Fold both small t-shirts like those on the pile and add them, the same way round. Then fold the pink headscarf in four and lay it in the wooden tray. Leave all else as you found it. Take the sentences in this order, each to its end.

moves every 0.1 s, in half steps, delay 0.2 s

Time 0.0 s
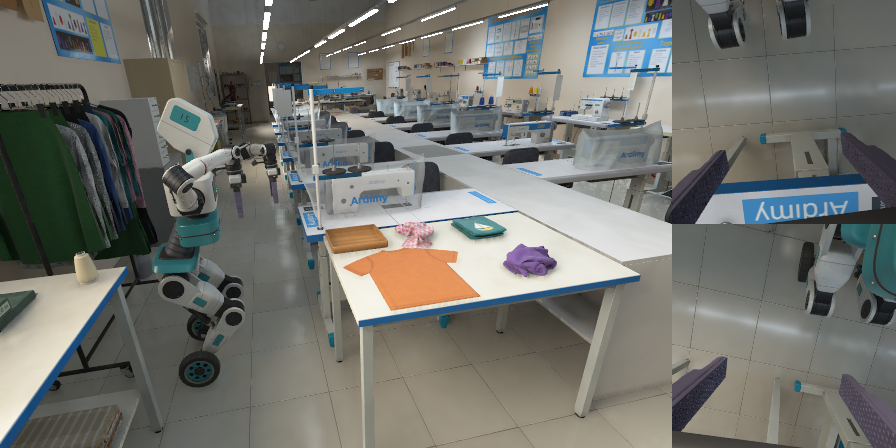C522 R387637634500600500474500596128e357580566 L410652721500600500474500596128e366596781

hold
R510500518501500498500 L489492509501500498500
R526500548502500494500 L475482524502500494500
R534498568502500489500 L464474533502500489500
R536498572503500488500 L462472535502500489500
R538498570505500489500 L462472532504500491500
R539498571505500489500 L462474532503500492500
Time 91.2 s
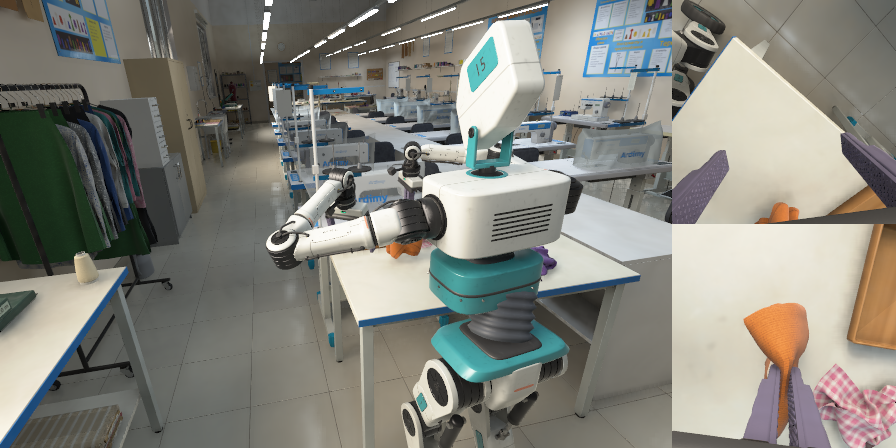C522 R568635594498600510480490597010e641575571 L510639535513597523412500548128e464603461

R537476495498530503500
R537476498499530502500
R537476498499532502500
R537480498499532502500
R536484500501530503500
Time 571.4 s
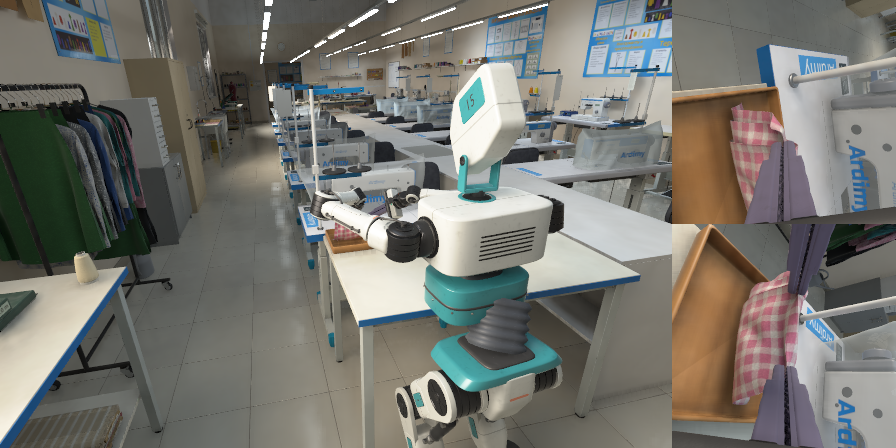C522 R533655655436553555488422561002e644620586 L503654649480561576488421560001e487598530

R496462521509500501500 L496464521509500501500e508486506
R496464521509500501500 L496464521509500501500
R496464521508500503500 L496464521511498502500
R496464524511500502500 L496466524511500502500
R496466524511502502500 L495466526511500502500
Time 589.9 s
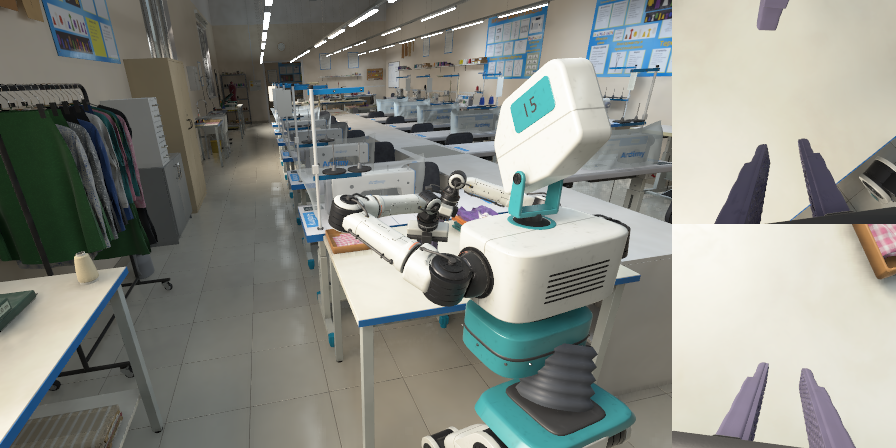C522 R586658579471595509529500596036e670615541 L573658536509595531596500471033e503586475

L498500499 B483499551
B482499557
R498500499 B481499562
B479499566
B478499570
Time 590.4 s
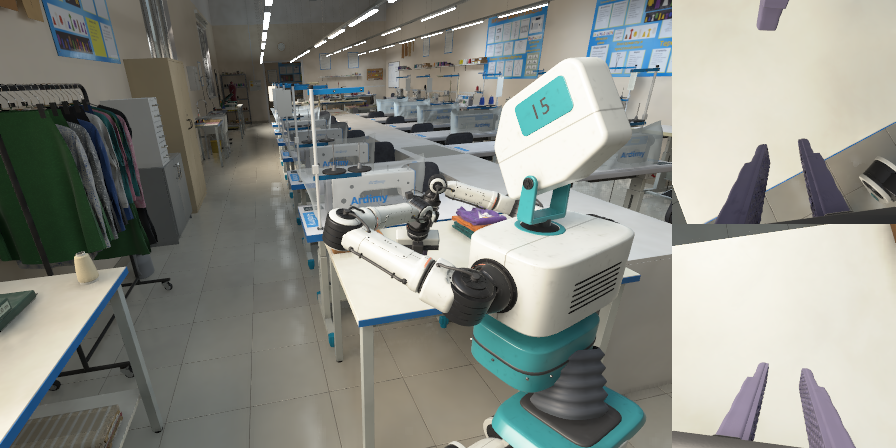C522 R566658566470595504513500599036e653615542 L560658521505595532599500486033e501586446

B477499574
B476498577
B475498579
B475498581
B475498582
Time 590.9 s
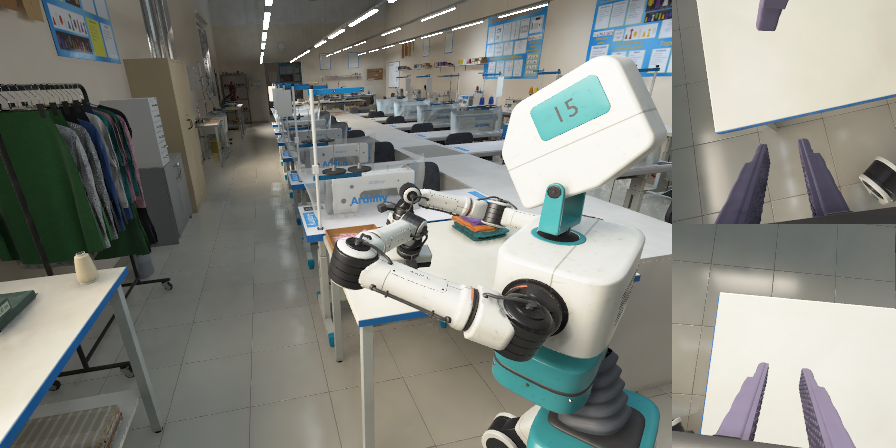C522 R535658533471595495483500599036e627615536 L542658489495595532599500516033e507586403

L498500499 B475498582
B475498581
B475498580
B476498578
B477499575
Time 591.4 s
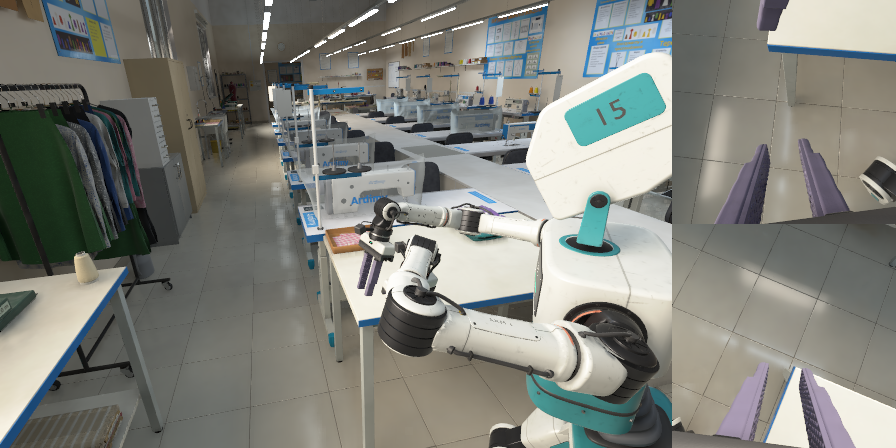C522 R514658490474595486454500589036e601615522 L535658450485595529589500546033e528586358

B478499572
B479499568
L502500501 B480499564
B481499558
B483499552
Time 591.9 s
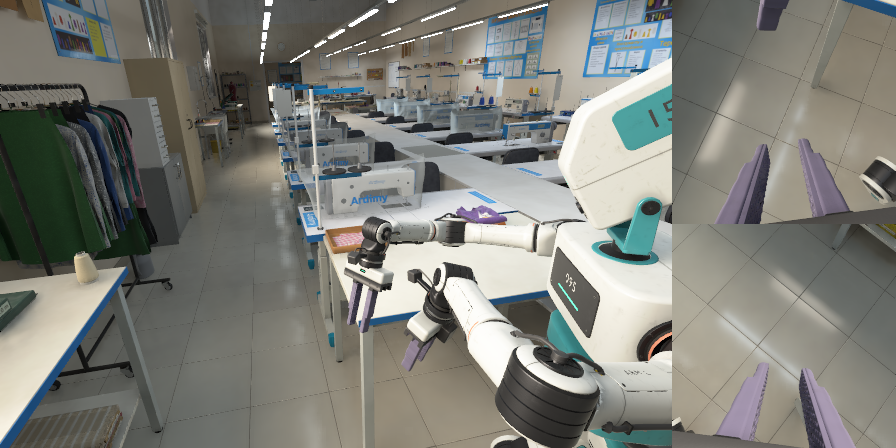C522 R508658451478595480432500574036e582614502 L538658418478595524574500567033e558586324

L499500502 B486499547
R499500502 L499500502 B488499541
B490500533
B492500526
R501500503 L499500502 B494500519
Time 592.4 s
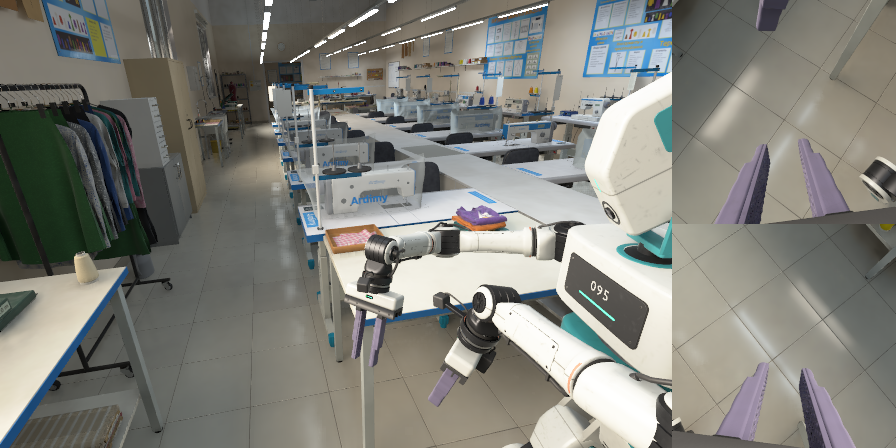C522 R511658418483595476418500557036e572614486 L548658392473595519557500582033e584586307

B496500511
hold
B504500500
B510500500
B517500501
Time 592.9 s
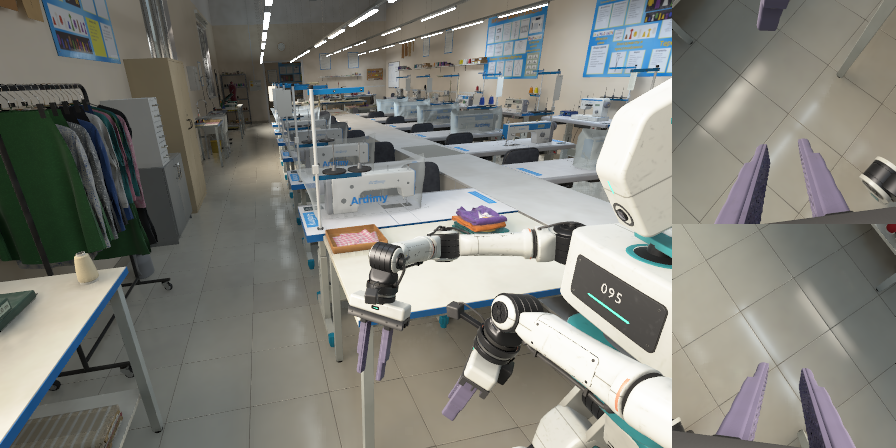C522 R513658409484595475414500552036e570615481 L551658386472595517552500585033e593586303

B524500501
B530500500
B535500500
B541500500
B546500501
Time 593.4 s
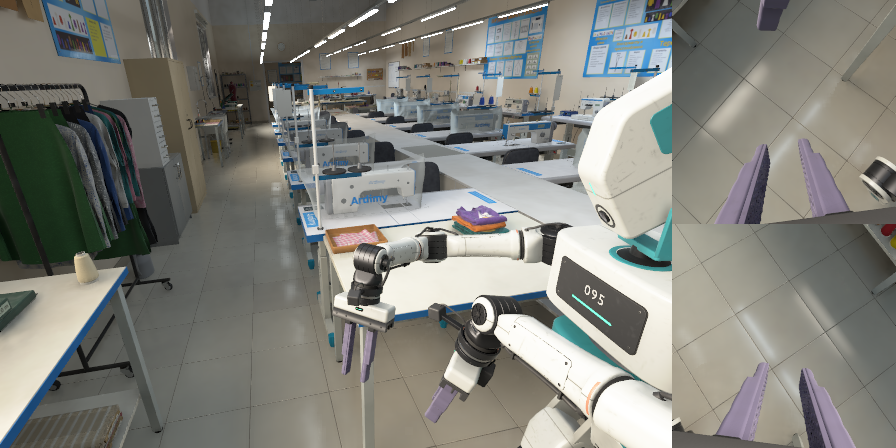C522 R505658408484595474414499552036e560615480 L543658385472595517552500585033e582586302

B551500501
B556500501
B560500500
B563500500
B565500501
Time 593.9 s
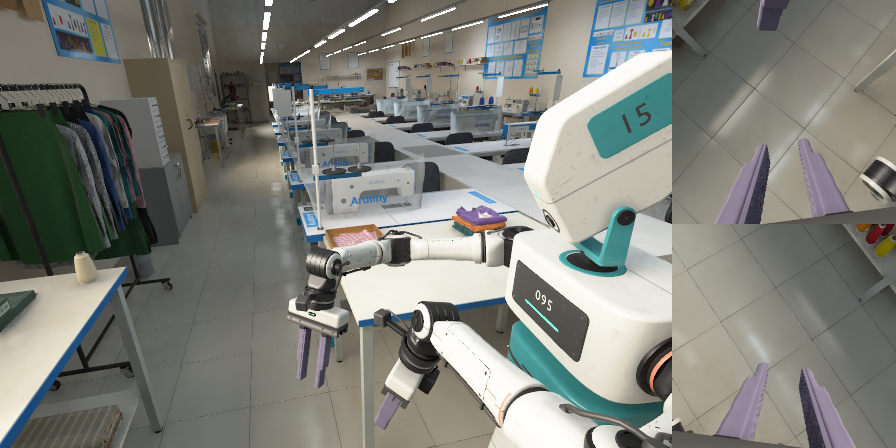C522 R476658405484595474414500551036e533615477 L515658381472595517552500585033e556586299

B568500501
B570500501
B571500500
B571500500
B571500501
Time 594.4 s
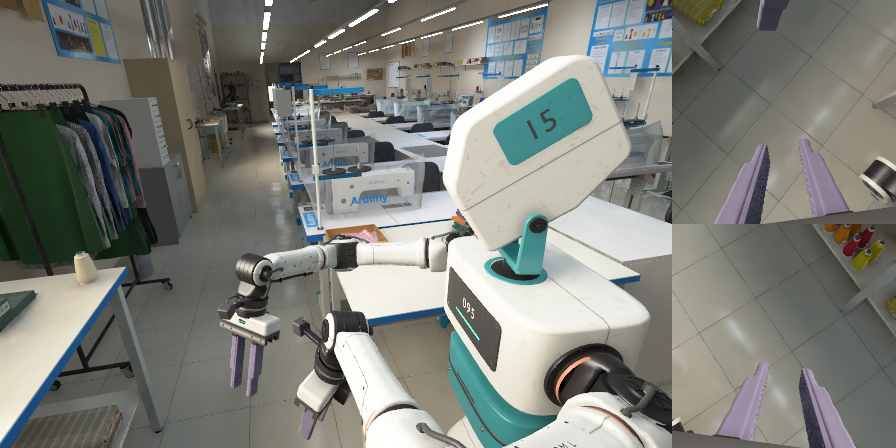C522 R439658401484595474414500551036e496615473 L478658377472595517552500586033e520586295

B570500501
B569500501
B567500501
B565500501
B562500500
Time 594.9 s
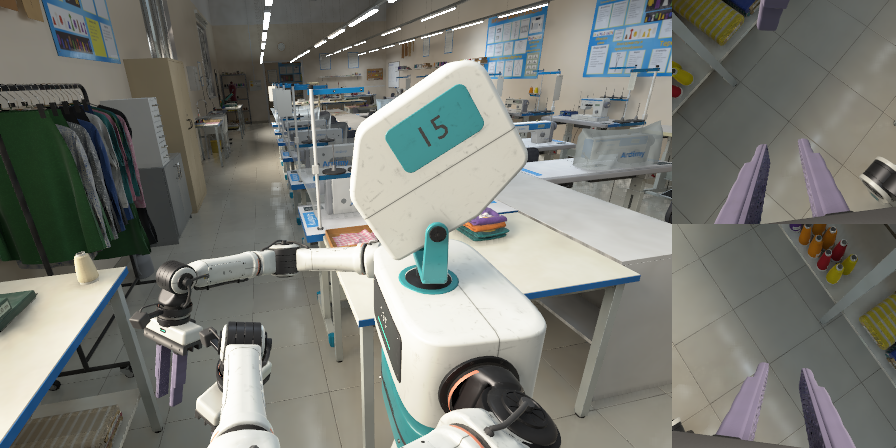C522 R400658396484595474414500551036e457615469 L439658373472595517552500586033e481586291

B558500500
B553500500
B549500501
B544500501
B538500500
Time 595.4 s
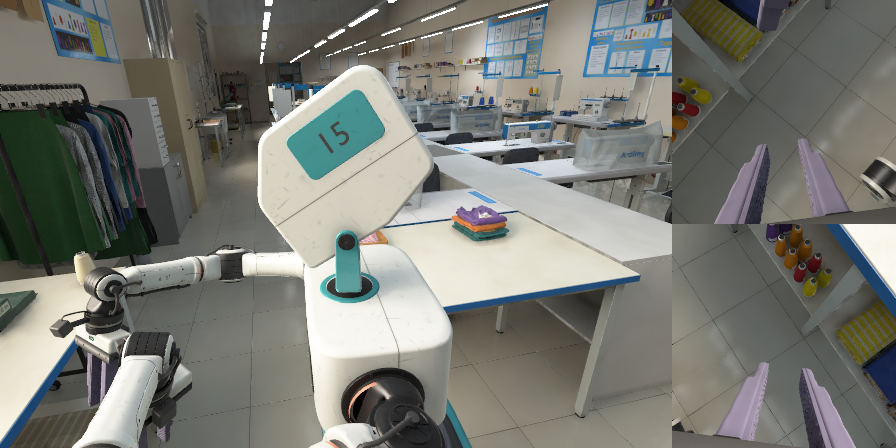C522 R367658392485595474414500551036e424615465 L405658369472595517551500586033e448586287

B532500500
R502498501 L502498501 B526500500
B520500500
B514500500
B508500501
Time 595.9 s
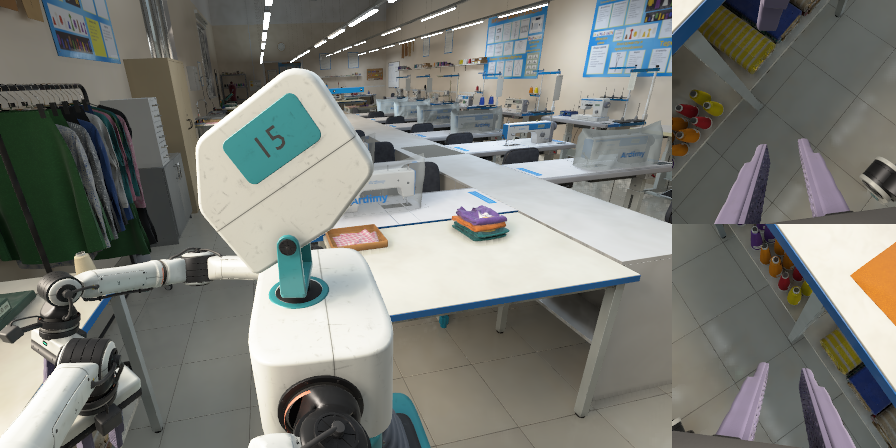C522 R347658390485595474414500551036e404615462 L386658367472595517551500586033e428586284

B504500498
B508500489
B517500477
R496504502 B527499465
L496504502 B535499454
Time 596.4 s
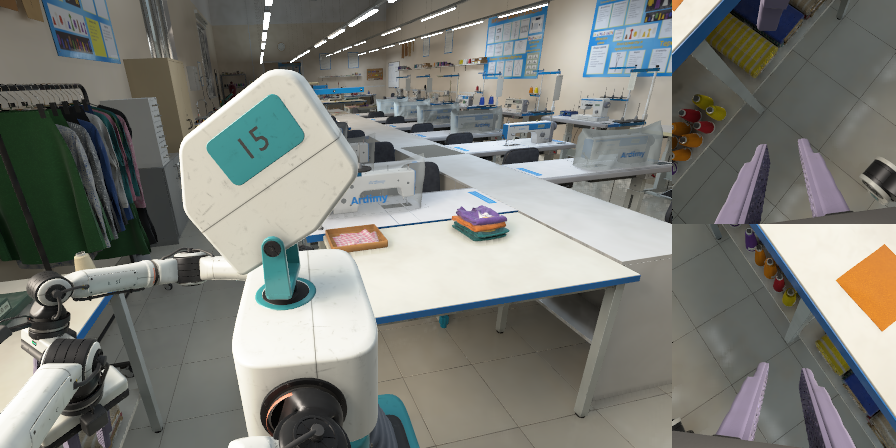C522 R342658391484595475414499552036e400615463 L381658367472594517552500585033e422586285

B542498445
R501500503 L501500503 B548497438
B553497432
B556497427
B557496424
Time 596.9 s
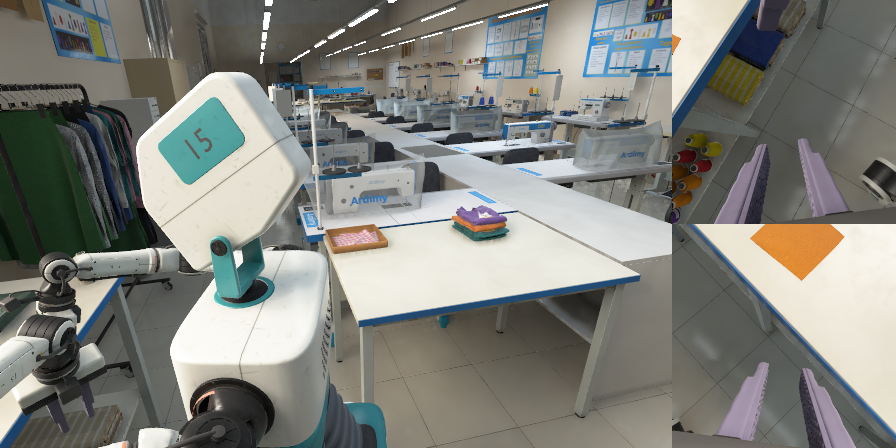C522 R326658419480595478425499567036e396615479 L359658388476595522567500574033e384586300

B557495424
B556496426
B554497429
B549497435
B544497442
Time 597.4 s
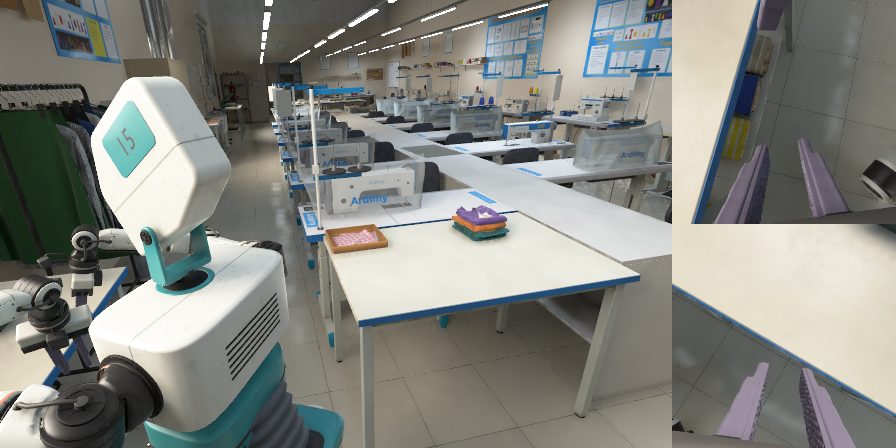C522 R312658461475595484445500584036e396615504 L336658424482595527584500554033e333586335

B537498450
B530499460
R499498497 L499500497 B522499472
B513500483
R499500497 L499500497
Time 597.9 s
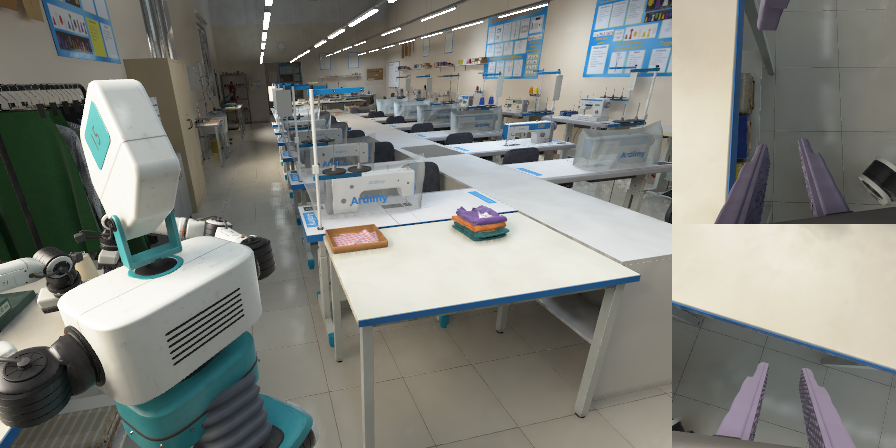C522 R310658503472595490467500594036e400615522 L324658460489595530594500533033e304586370

R499498497
L501498498 B500500499
B503500497
B504500495
B505500494
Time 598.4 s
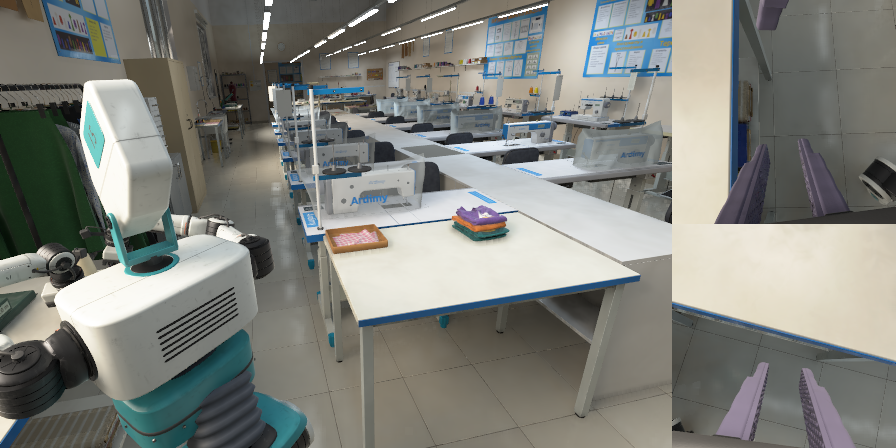C522 R310658507471595491469500595036e401615524 L323658464490595531595500530033e300586375

B505500493
B506500492
B507500491
B508500491
B508500490
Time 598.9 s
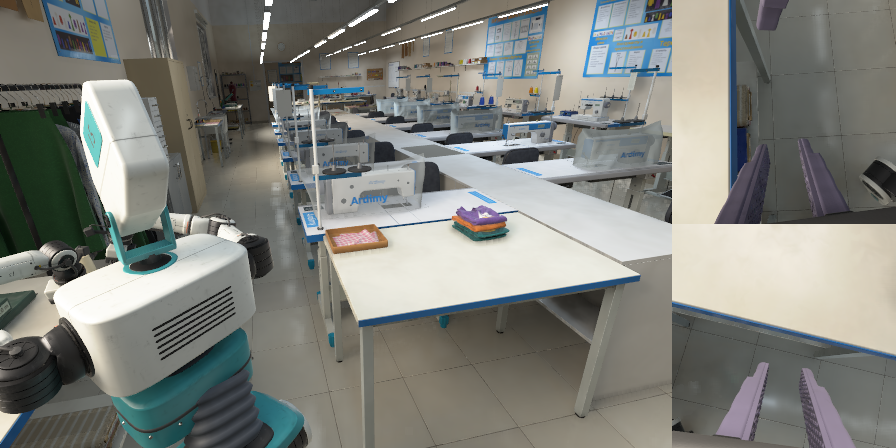C522 R310658512471595492472500596036e401615526 L323658468491595531596500528033e297586380

B508500489
B509500488
B510500487
B510499487
B510499487
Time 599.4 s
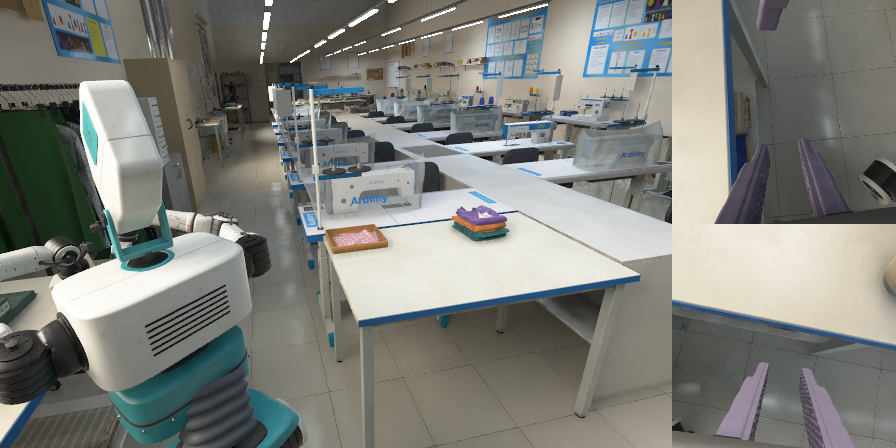C522 R311658519471595493476500597036e403615529 L322658475492595532597500524033e293586387

B510500486
B511500486
B511500486
B510500486
B510500486
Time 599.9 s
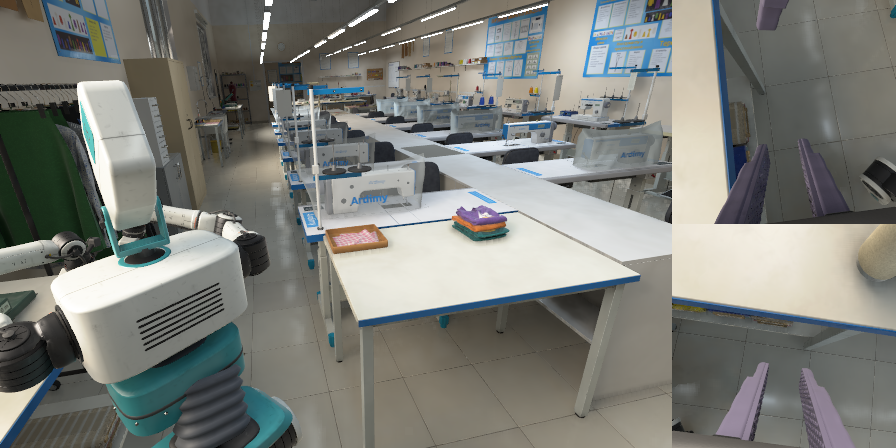C522 R313658528470595495481500598036e405615533 L321658484494595532598500518033e288586397

B510500487
B510500487
B510500487
B509500488
B509500489
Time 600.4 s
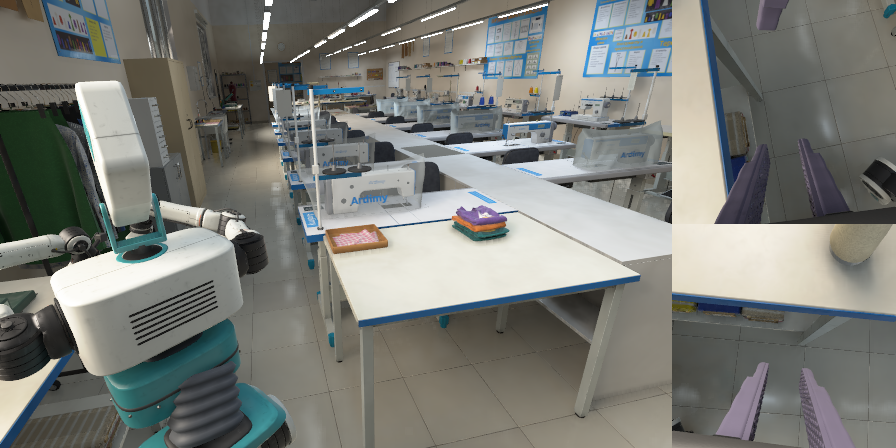C522 R315658536470595496486500599036e407615537 L321658492496595532599500513033e283586408

B508500489
B508500490
B507500491
B506500492
B505500493
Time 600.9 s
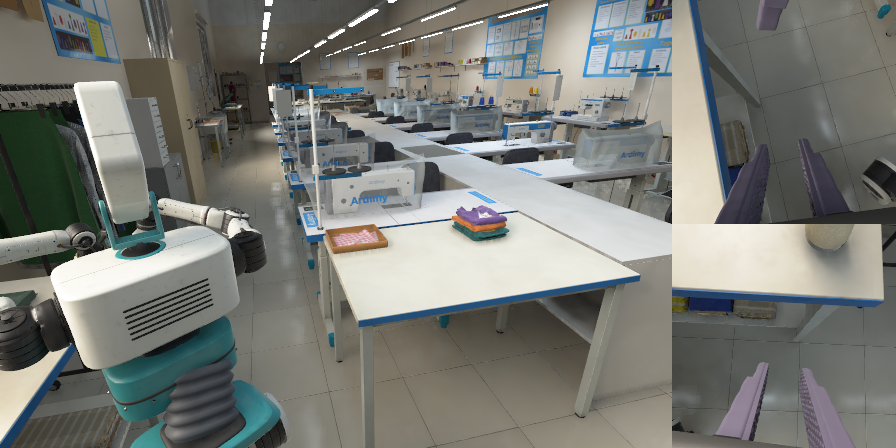C522 R317658544470595497490500600036e409615541 L321658499497595532600500509033e279586416

B504500494
B504500495
B503500497
B502500498
hold
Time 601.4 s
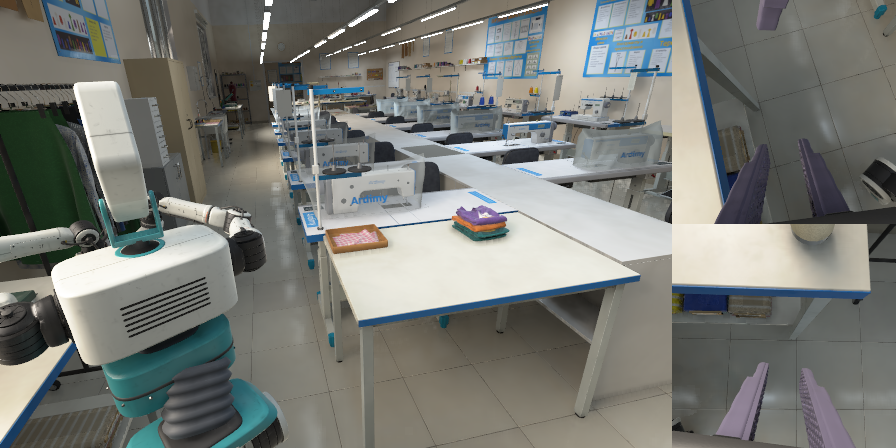C522 R318658548470595498493500600036e410615542 L321658503498595532600500507033e277586422

hold
hold
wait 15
B500500498
B500500495
B500500494
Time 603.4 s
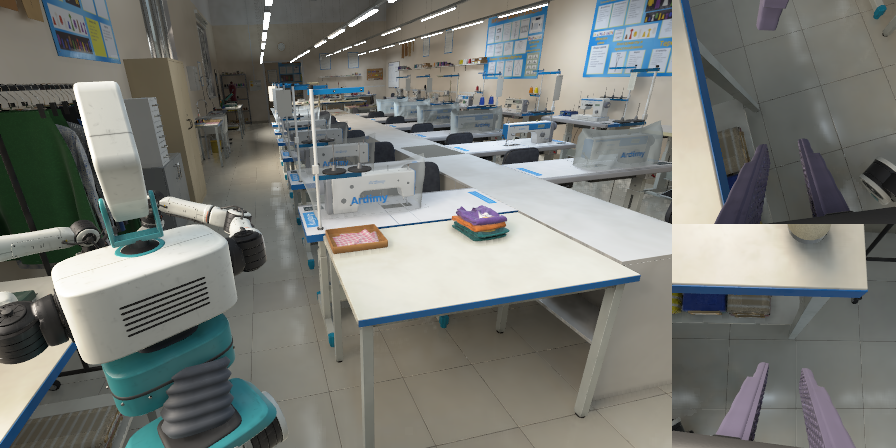C522 R318658549470595498493500600036e410615543 L321658504498595532600500506033e277586422

hold
hold
hold
hold
hold
hold
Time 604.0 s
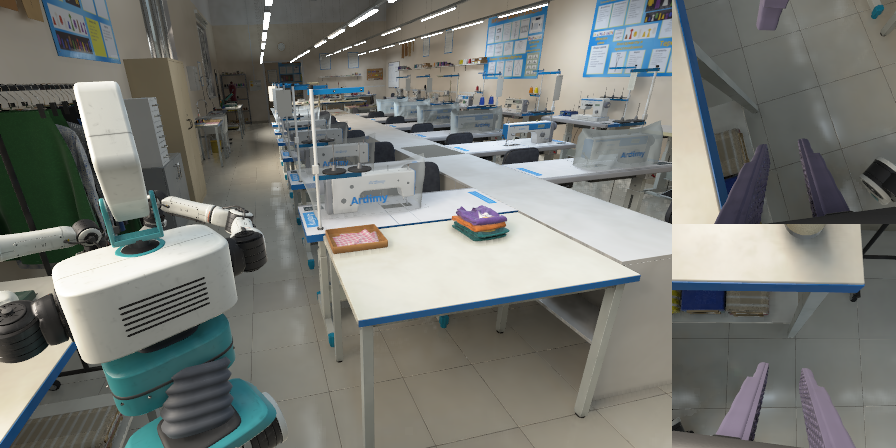C522 R320658549470595499495500600036e412615543 L322658505498595532600500505033e277586424

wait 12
B498500500
B489500500
B475500500
B462500500
B451500500
B444500500
B441500500
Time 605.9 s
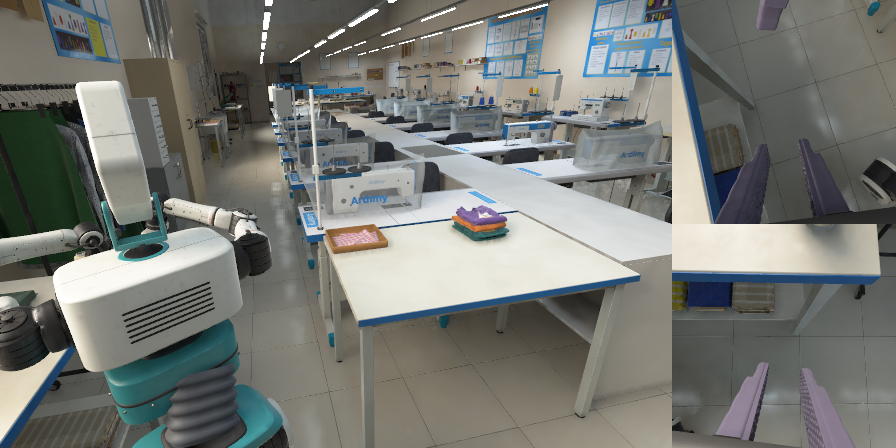C522 R326658542470595498495500600036e418615535 L328658497499595532600500505033e283586417

B443500500
B448500500
B456500500
B468500500
B482500500
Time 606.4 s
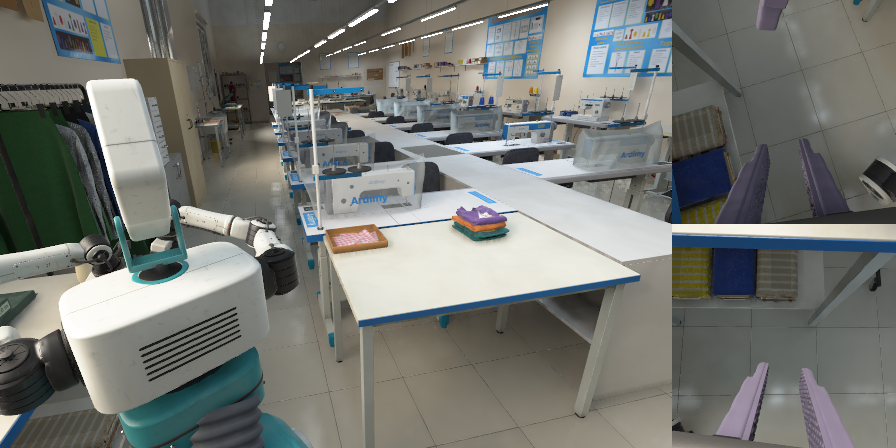C522 R346658518470595499495499600036e438615511 L349658473498595533600500505033e303586393

B495500497
B501500487
B501500472
B500500456
R504498501 L504498501 B499500443
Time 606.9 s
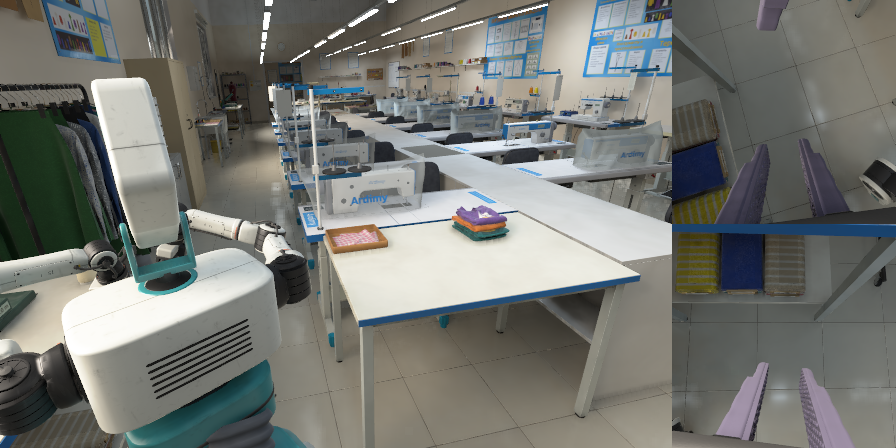C522 R354658512470595499496499600036e446615504 L356658468499595533600500503033e309586388

R503500502 B499500436
L502500501 B500500433
B500500435
B500500441
B500500451
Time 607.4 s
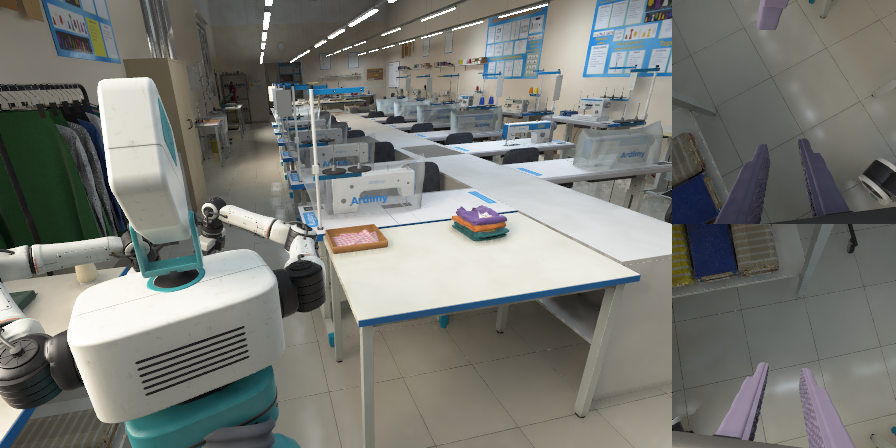C522 R384658526470595506518500598036e472615498 L376658482506595532598500482033e313586414

B500500465
B500500481
R497500501 L497500501 B501500495
R496500499 L496500499 B507500501
B516500501
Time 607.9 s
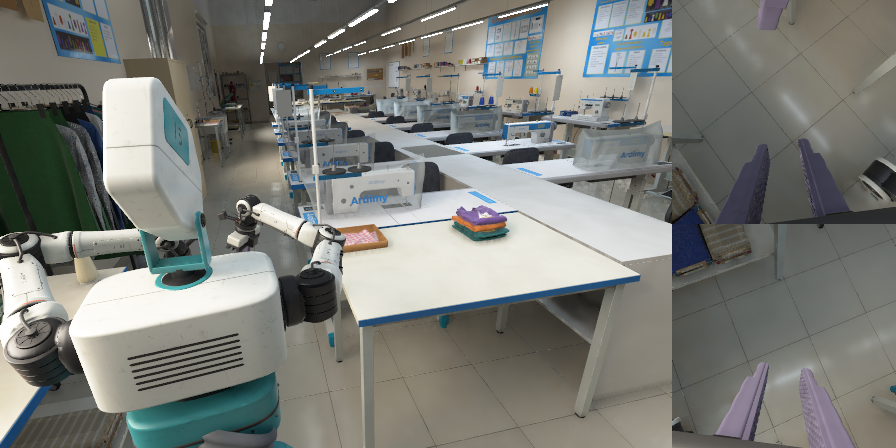C522 R408658532471595510534500594036e490615490 L393658490511595530594500466033e320586433

B524500500
B532500500
B539500500
B545500500
B551500500
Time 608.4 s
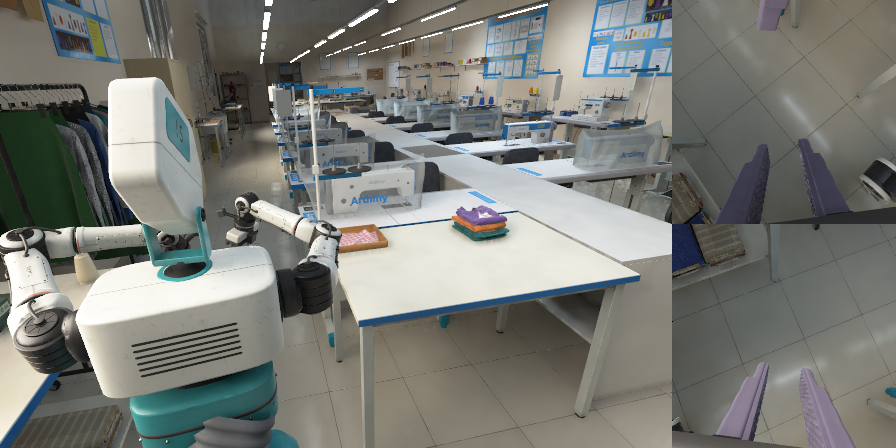C522 R404658541472595511533499594036e487615500 L389658499511595531594500466033e317586442

B556500501
B561500501
B564500500
B567500500
B569500501
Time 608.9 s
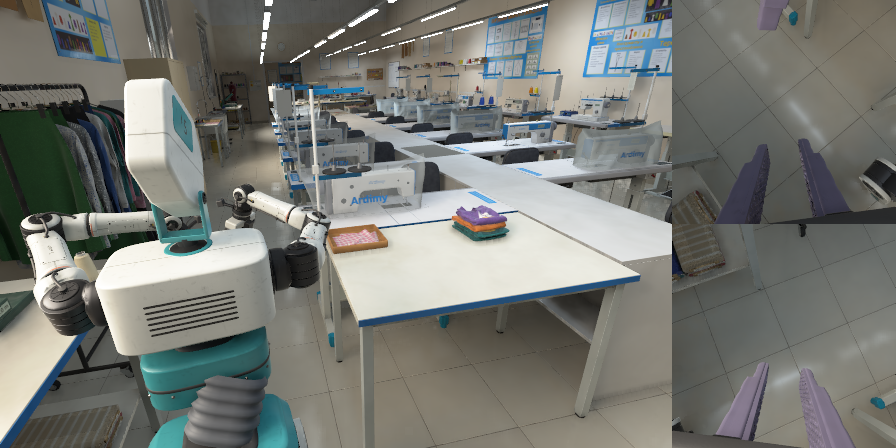C522 R395658569472595510533500594036e478615527 L380658527511595531594500466033e308586469

B569500501
B569500500
B567500500
B565500501
B562500501
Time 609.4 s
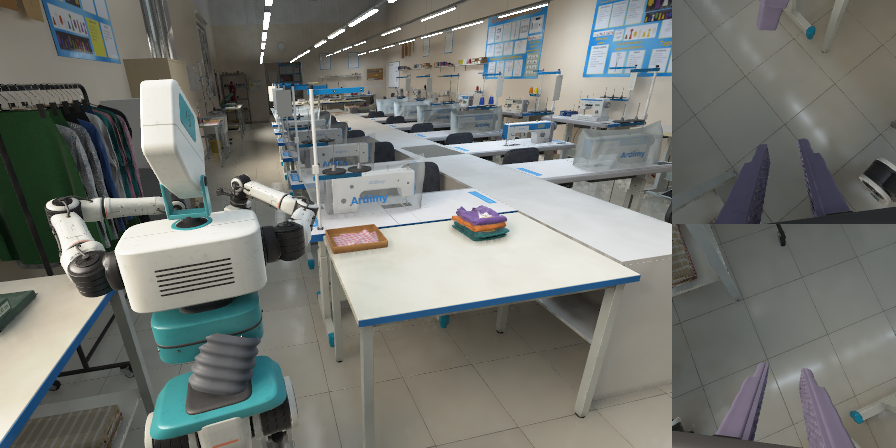C522 R384658605472595510533500594036e466614564 L369658563511595531594500466033e296586505

B559500500
B554500500
B548500501
B541500501
B534500500
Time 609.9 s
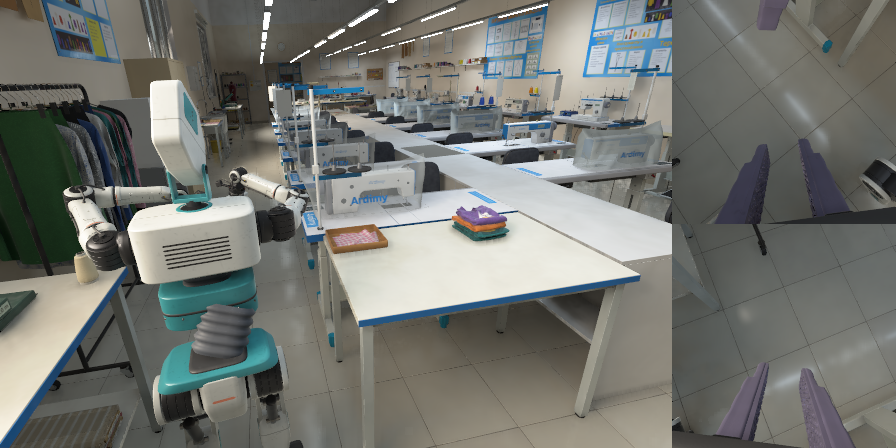C522 R373658638472595510533500594036e456614596 L358658595511595530594500466033e286586537

B527500500
B519500500
B511500500
B504500499
B502500493
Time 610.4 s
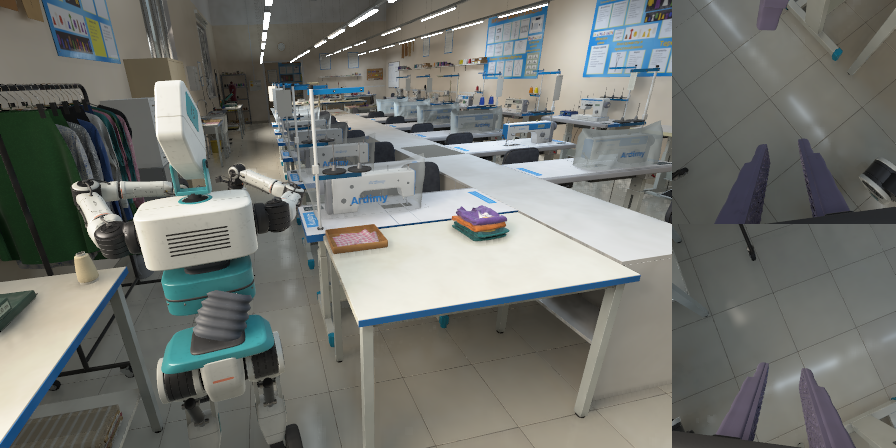C522 R367658654472595510533500595036e450614613 L353658612511595530594500467033e280586554

B503500483
B506500472
R503502502 L502500501 B508500462
B510500453
R503500499 L503500499 B512499444
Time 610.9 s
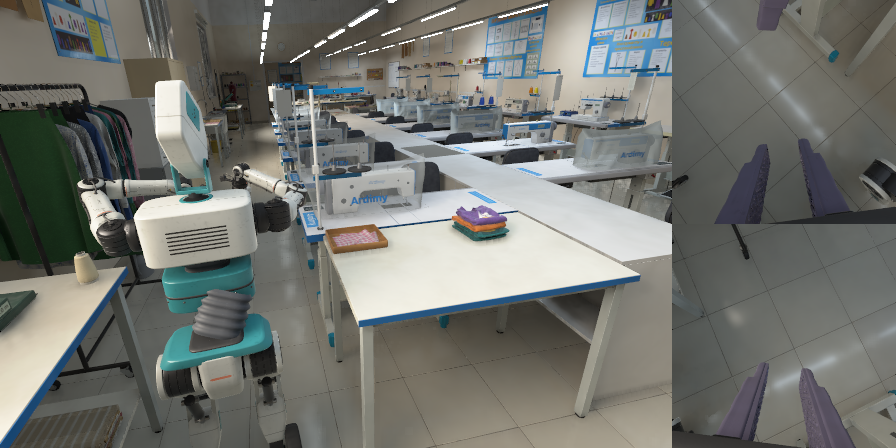C522 R374658657472595512537500593036e455614612 L357658616512595530593500462033e282586562

B513499437
B514499432
L502500501 B515499428
R500500500 B516499424
B516499422
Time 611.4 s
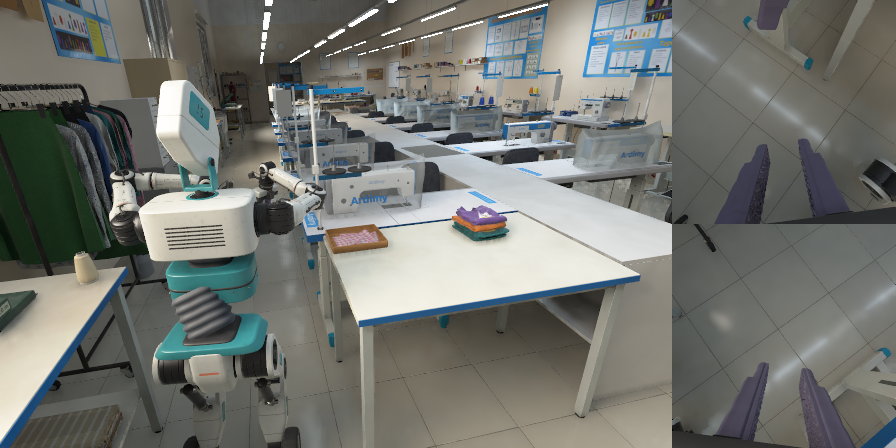C522 R403658664475595517555500584036e475615602 L378658626518595527583500445033e296586591

B516499423
B515499424
B515499427
B514499432
B513499438
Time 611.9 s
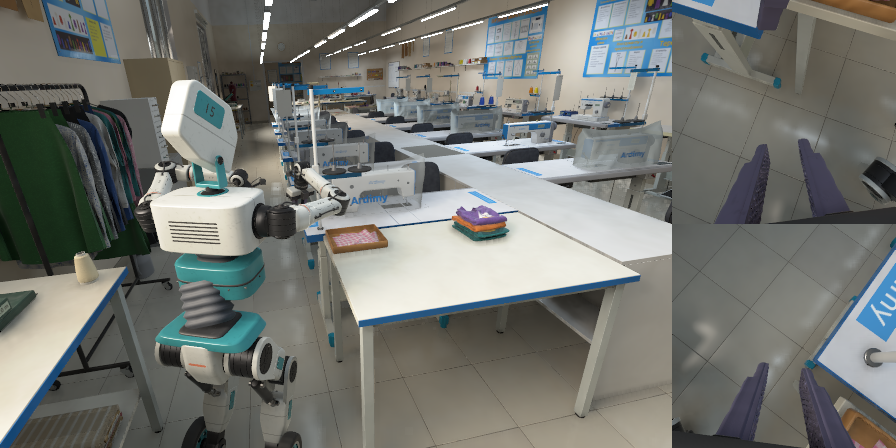C522 R447658662481595523577500564036e498615582 L412658634525595521564500423033e324586624

B511499444
B509500452
L498500499 B508500461
R497500501 L497500501 B506500472
B504500482
